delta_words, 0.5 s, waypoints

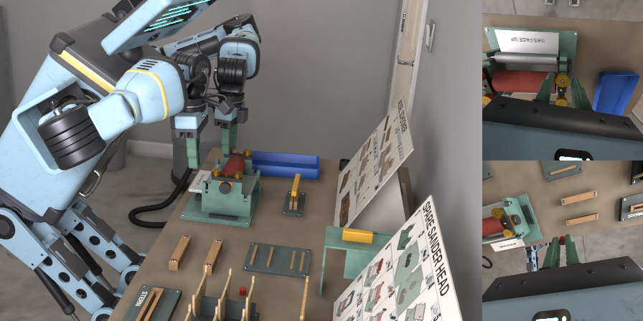R -79 544 1310, 7 100 -1, -17 0 -99, 12. L -6 623 1607, 0 100 0, 35 0 94, 33. Base. Camera 752, 2 38 92, 100 -4 0

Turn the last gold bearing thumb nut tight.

R right 0 close 12 L right 0 ccw 25 close 33
